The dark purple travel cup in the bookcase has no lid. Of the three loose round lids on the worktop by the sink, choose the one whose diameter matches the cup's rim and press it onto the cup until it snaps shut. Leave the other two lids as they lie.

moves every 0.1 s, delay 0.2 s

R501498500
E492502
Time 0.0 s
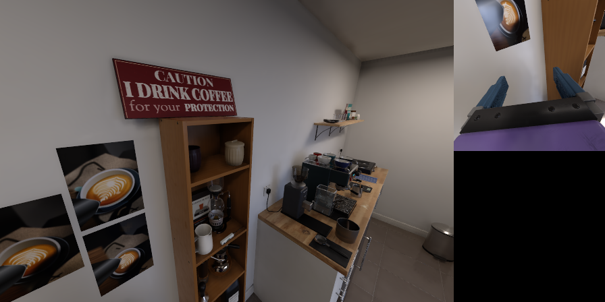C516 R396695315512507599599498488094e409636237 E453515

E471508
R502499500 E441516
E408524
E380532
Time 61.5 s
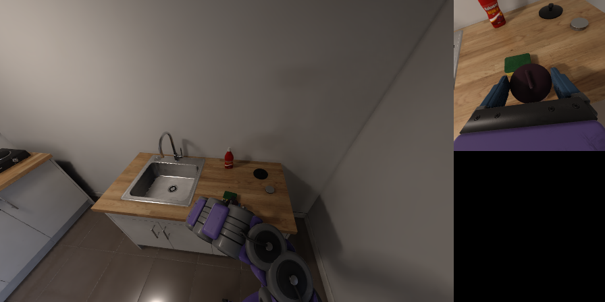C539 R508721386524559577596500470085e478629317 E506539

R501499498
R501500498
R501501499
R501501499
hold
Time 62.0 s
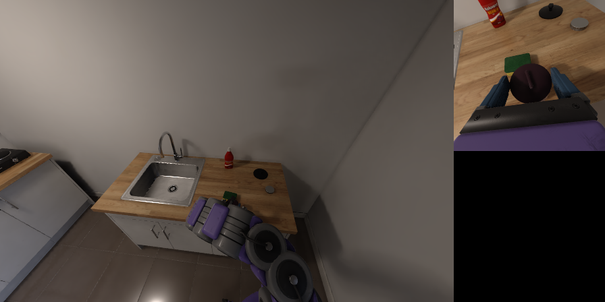C539 R507722386524559577596500470085e478630317 E506539

R501499498500500500510
hold
hold
hold
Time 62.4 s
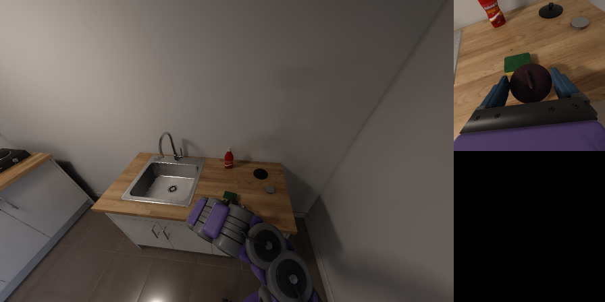C539 R507722386524559577595500470094e478630317 E506539

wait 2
R500499496502500499500
R499500493505500498500
R499503491508499498500
R498504491511497497500
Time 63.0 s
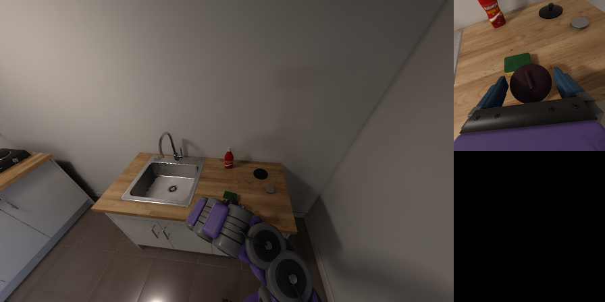C539 R507723386524557578596500470094e476632316 E506539

R499507493513496497500
R500510496514494497500
R501511500514492497500
R502513501513491498500
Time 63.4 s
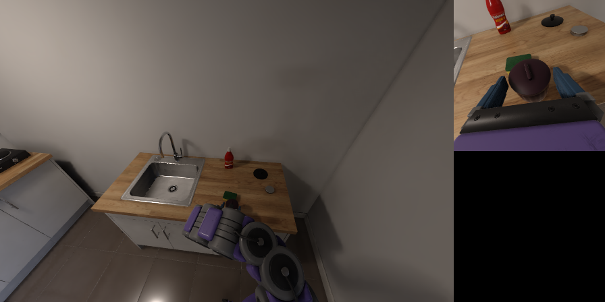C539 R507726383523543587597500475094e476646313 E506539

R502513504513491498500
R503513506513492498500
R503510509511495499500
R502507511509497499500
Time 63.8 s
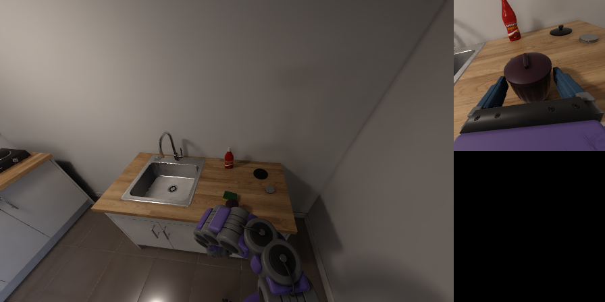C539 R507732384513525596599499487094e486661318 E506539

R501505509507498499500
R502502506505499500500
R501499503
hold
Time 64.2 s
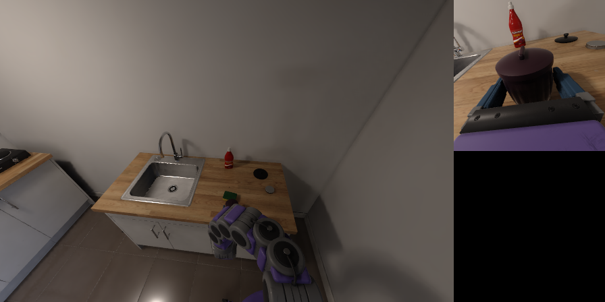C539 R507736389510513599600499490094e495670323 E506539

hold
R501499499500500500462
hold
hold
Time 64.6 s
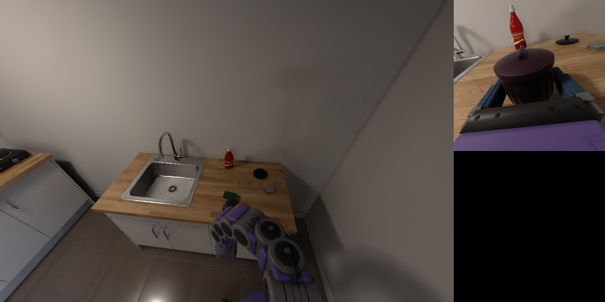C539 R507736389510512599600500490094e495670324 E506539

hold
hold
hold
R501493499
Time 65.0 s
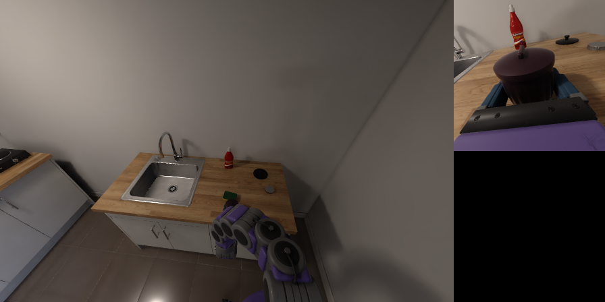C539 R507736389510512599600500490082e495670324 E506539

R501486499
R500477498
R499468496501502500500
R498461492501505500500
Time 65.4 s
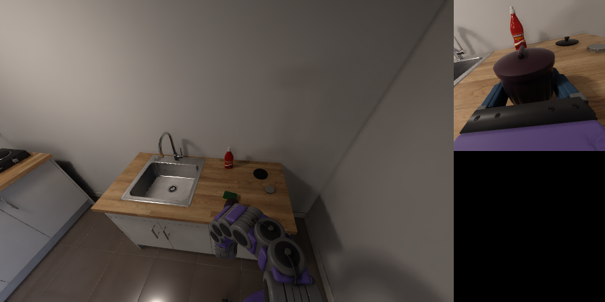C539 R507733389509513599600500491082e494668323 E506539

R495459485500508500500e452470470
R491455480501513500500e443468465
R490455474501516500500e443466462
R490456472500517500500
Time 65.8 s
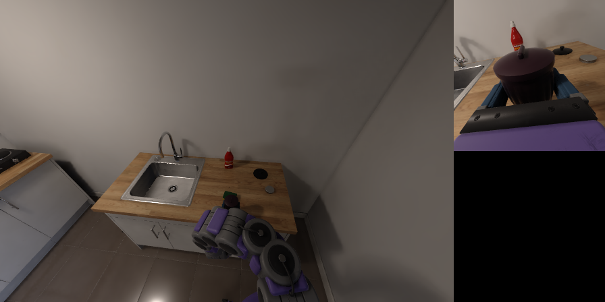C539 R506717385517513598599500483082e479656313 E506539

R490459474500516501500
R493470479500512501500
R497480486500508500500
R500489493
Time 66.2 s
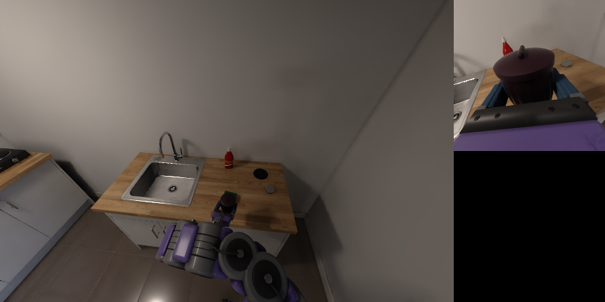C539 R501698374539513591592500461082e457638296 E506539

hold
hold
hold
B500501501
B498505502
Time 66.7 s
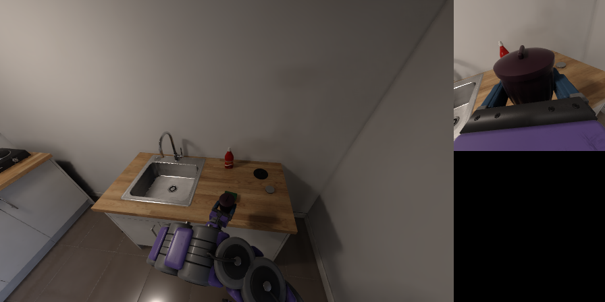C539 R501696372542513590590500457082e455635295 E506539

B495510504
B492515507
B490521511
B488526513
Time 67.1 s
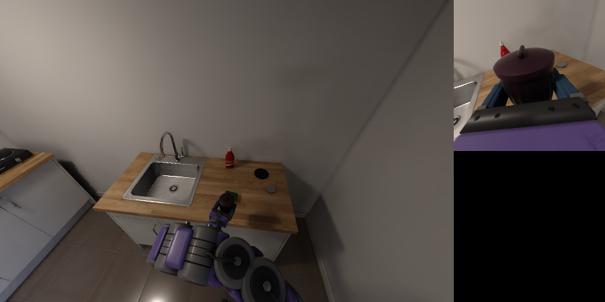C539 R499696372542513590590500457082e451636294 E506539

B485530515
B483534518
B481538520
B478543522
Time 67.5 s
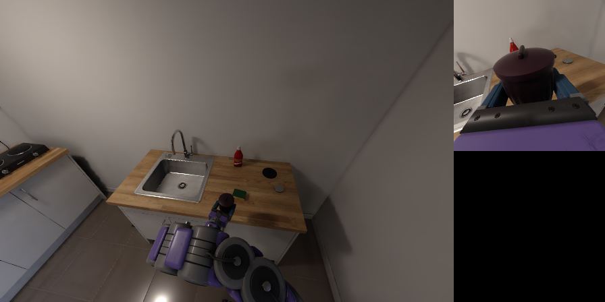C539 R499696372542513590591500457082e453636294 E506539

B476547524
B474550526
B472553528
B471556529
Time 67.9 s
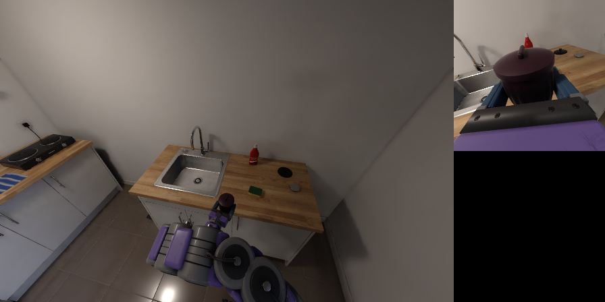C539 R499696372542513590591500457082e453636295 E506539

B470559530
B469561531
B468562532
B467564533
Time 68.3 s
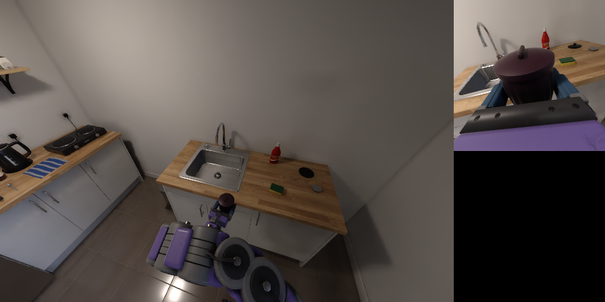C539 R500696372542513590590500457082e449636292 E506539

B466565533
B466565534
B466566534
B466565534
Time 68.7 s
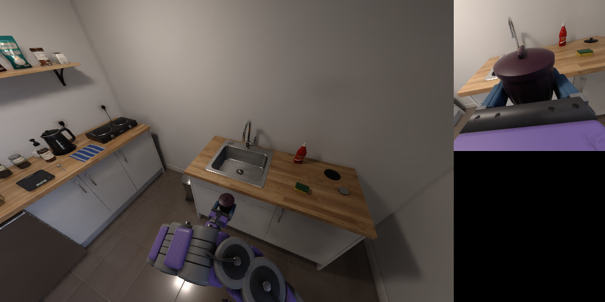C539 R500696372542513590590500457082e449635292 E506539

B466564533
B467563533
B468562532
B469560531
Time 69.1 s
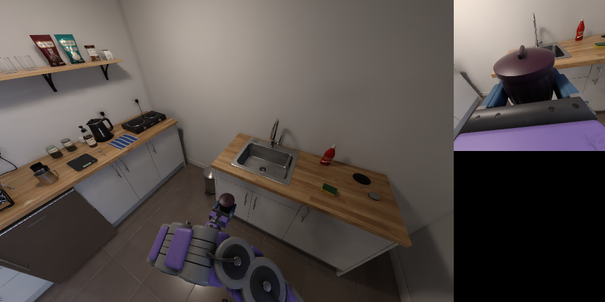C539 R501696372542513590590500457082e451635292 E506539

B470557530
B472555528
B474552526
B475548525
